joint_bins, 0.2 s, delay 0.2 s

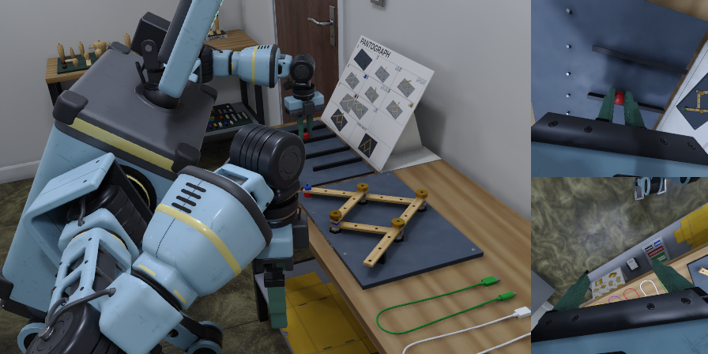R joints 143 81 -79 125 -67 114 -130, 349 -384 231, 0 -1 -100, 0 100 -1, 110. L joints 95 90 -70 96 89 -85 -64, 412 585 27, -1 1 -100, 94 34 0, 17. Torso joints 344. Base. Camera 386 -995 744, -6 88 -48, 100 3 -8

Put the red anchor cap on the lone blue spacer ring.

128 128 128 128 128 128 128 255 133 127 138 144 131 114 161 0 128 128 128 128
